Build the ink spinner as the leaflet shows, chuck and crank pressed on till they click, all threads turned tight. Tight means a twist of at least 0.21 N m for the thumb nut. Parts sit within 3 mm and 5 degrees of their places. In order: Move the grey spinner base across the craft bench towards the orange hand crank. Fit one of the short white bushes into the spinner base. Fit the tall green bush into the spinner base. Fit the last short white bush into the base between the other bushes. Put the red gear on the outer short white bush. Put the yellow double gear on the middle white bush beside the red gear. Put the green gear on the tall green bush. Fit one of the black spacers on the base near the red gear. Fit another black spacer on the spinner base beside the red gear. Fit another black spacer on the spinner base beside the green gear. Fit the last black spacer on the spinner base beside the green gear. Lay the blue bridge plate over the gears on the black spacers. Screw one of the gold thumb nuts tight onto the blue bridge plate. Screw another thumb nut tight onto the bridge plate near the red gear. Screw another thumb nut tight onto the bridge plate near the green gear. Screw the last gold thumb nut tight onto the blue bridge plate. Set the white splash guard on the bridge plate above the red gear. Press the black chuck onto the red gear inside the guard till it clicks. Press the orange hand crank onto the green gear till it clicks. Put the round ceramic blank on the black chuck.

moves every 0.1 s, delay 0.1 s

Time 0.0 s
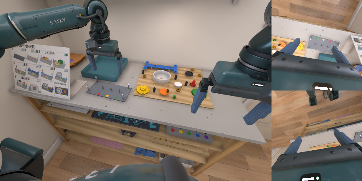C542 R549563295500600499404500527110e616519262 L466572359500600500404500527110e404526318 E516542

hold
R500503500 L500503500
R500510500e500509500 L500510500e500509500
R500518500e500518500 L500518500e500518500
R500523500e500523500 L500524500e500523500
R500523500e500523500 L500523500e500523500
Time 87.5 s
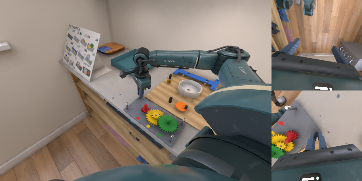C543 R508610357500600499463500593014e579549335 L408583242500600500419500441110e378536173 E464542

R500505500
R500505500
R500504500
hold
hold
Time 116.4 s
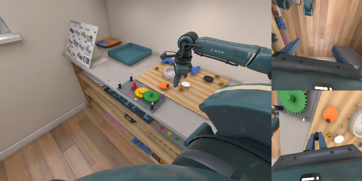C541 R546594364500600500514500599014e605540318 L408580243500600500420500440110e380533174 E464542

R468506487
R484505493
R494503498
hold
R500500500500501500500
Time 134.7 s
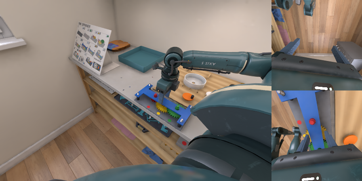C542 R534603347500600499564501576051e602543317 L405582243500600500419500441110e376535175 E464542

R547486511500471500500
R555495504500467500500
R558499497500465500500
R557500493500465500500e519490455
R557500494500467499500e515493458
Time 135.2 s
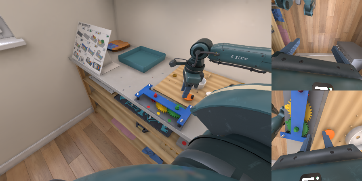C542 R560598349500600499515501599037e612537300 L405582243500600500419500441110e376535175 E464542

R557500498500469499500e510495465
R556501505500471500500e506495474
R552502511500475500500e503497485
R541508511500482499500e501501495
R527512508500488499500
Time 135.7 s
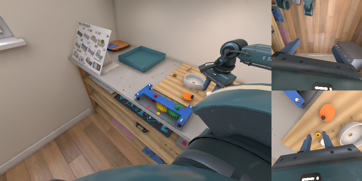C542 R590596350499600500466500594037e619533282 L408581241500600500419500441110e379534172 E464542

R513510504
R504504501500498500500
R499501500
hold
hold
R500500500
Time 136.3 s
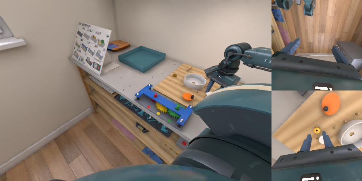C542 R593602353500600500459500591037e617535283 L405582243500600500419500441110e376535175 E464542

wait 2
R500509500
R500518500
R500525500
R500526500
R501521500
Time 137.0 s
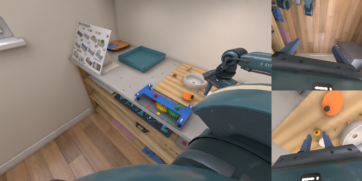C542 R593609353499600500459500591037e617535285 L405582243500600500419500441110e376535175 E464542

R501514501
R500507500
hold
hold
R500499500500500500476
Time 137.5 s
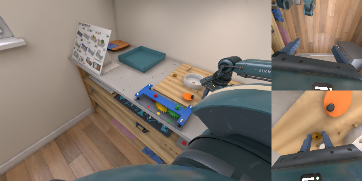C542 R593615352500600500459500591037e617535286 L405582243500600500419500441110e376535175 E464542

hold
hold
hold
hold
hold
R498487501
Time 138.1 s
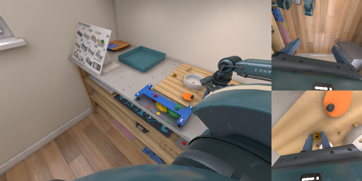C542 R593614353500600500459500591027e617535286 L405582243500600500419500441110e376535175 E464542

R494474501e501502496
R480465501500498500500
R465465502500496500500
R451475502500494500500
R443487503500494500500
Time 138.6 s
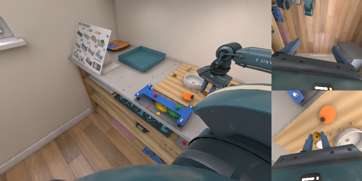C542 R584599352500600500455500589027e619534285 L408581241500600500419500441110e379534172 E464542

R440495503499494500500
R439499503500494500500
R439500503500493500500
R439500503500493501500
R439500503500493501500
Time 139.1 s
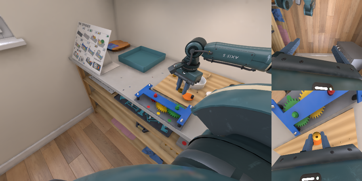C542 R550597353500600499444501583027e609539308 L408581241500600500419500441110e379534172 E464542

R440500502500493500500
R439500503500494500500
R439500503500494501500e458511540
R440500503500493501500e455508536
R443500503500493500500
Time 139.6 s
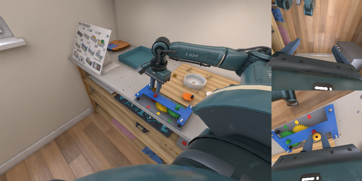C542 R516598356500600499435501576027e586547331 L405582243500600500419500441110e376535175 E464542

R454504502500495500500
R468506501501497501500
R484505501
R495502500500499500500
R500501500
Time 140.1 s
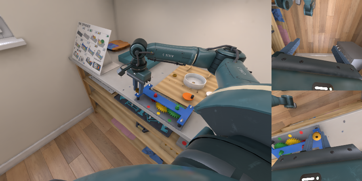C542 R504598355500600500430500572027e576548336 L408581241500600500419500441110e379534172 E464542

R501501500500500500500
hold
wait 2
R500500500
R500502500499500501500
R500504500
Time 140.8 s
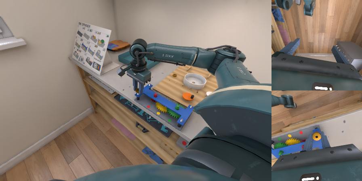C542 R504599355500600499430500572027e576548336 L408581241500600500419500441110e379534172 E464542

R501505501
R500506500
R500506500
R500505500
R500505500
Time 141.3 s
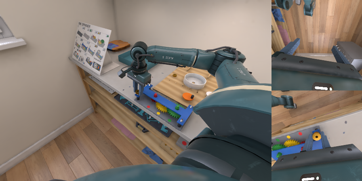C542 R504602355499600498430500572027e576549336 L408581241500600500419500441110e379534172 E464542

R500505500
R500506500
R500500500
hold
hold
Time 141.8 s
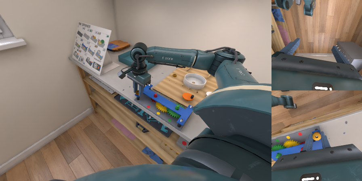C542 R504602355499600498430501572027e576549336 L408581241500600500419500441110e379534172 E464542

hold
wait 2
R500500500500521500500
R500500500500543500500
R500500500500553500500
R500500500500553500500
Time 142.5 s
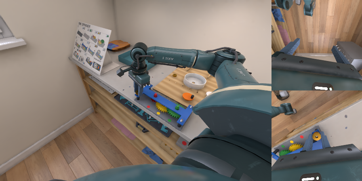C542 R504602355499600499462501593027e577550336 L408581241500600500419500441110e379534172 E464542

R500500500500554500500
R500500500500554500500
R500500500500554500500e501497500
R500500500500554499500
R500500500500554499500
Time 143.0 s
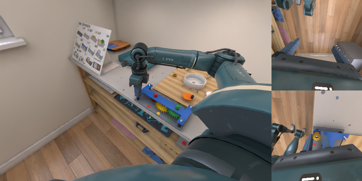C542 R504602355499600500555501583027e577549336 L408580241500600500419500441110e379534172 E464542

R500500500500553500500
R500500500501553500500
R500500500500554499500
R500500500500554500500
R500500500501554499500
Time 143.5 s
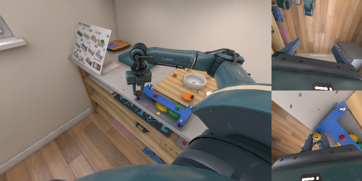C542 R504602355500600500599500512027e576551336 L408581241500600500419500441110e379534172 E464542

R500500500500554499500
R500500500500554500500e498499501
R500500500500554500500
R500500500500553500500
R500500500500554500500
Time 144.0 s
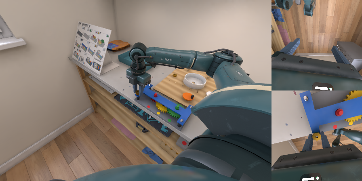C542 R504602355501600500566499425027e576551336 L408580241500600500419500441110e379534172 E464542

R500500500500550500500
R500500500500532500500
R500500500500513500500
hold
hold
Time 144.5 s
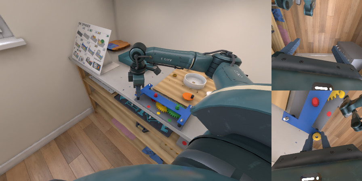C542 R504602355501600499504499400027e575552336 L408580241500600500419500441110e379534172 E464542

R500500500500500500510
R500500500500500500508
hold
hold
R500500500500496500500
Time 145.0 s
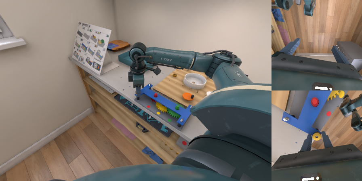C542 R504602355501600499504499400035e575552336 L408580241500600500419500441110e379534172 E464542

R500500500500477500500
R500500500500456500500
R500500500499445501500e501496500
R500500500499443501500
R500500500500443501500
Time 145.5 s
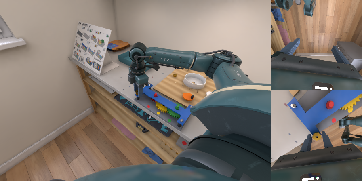C542 R504602355501600499553499415035e575551336 L408580241500600500419500441110e379533172 E464542

R500500500500443500500
R501500500500443500500
R500500500500443500500
R500500500500443500500
R500500500500443500500
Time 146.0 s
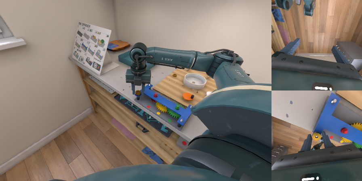C542 R504602355500600499600500502035e576551336 L408580241500600500419500441110e379534172 E464542

R500500500500442500500e501496500
R500500500500443500500
R500500500500443500500
R500500500500443500500
R500500500499443500500
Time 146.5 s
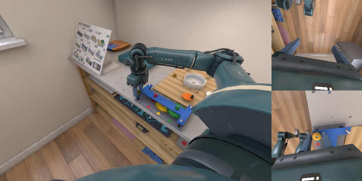C542 R502604357500600500541500591035e574552338 L405582243500600500419500441110e376535175 E464542

R500500501499443500500
R500500500500443500500
R500500500500443500500
R500500500500443500500e502495500
R500500500500442500500
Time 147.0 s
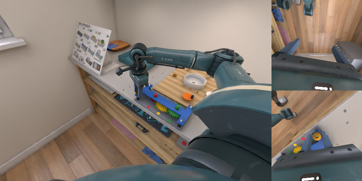C542 R502604357500600500451501587035e574552338 L405582243500600500419500441110e376535175 E464542

R500499500500442500500
R500500500499443500500
R500500500499443500500
R500500500500443500500
R500500500500443500500
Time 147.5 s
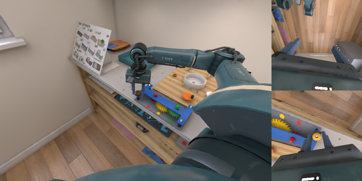C542 R504602355500600499400500492035e576549336 L408580241500600500419500441110e379534172 E464542

R500500500500443500500
R500500500500443500500
R500500500500447500500
R500500500500465500500
hold
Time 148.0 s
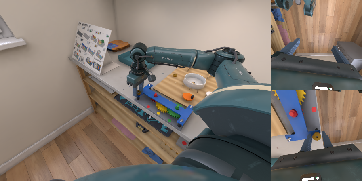C542 R504602355500600499445499417035e576549336 L408580241500600500419500441110e379534172 E464542

hold
R500500500500500500479
hold
hold
hold
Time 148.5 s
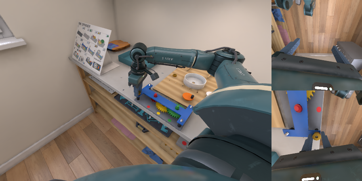C542 R504602355500600499456499410026e576549336 L408581241500600500419500441110e379534172 E464542

R500500500500504500500
R500500500500523500500e501497500
R500500500500544500500
R500500500500555500500
R500500500500557500500
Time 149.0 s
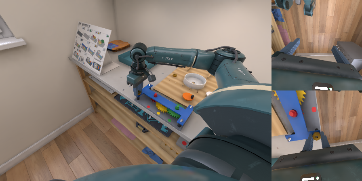C542 R504602355500600499430499429025e576549336 L408581241500600500419500441110e379534172 E464542

R500500500500557500500
R500500500500557500500
R500500500500557500500e501497500
R500500500500557500500
R500500500500557500500
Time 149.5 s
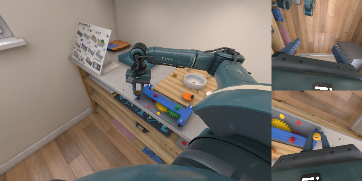C542 R504603355500600499403500523025e576549336 L408580241500600500419500441110e379534172 E464542

R500500500500558500500
R500500500500558500500
R500500500500557500500
R500500500500557500500
R500500500500557500500
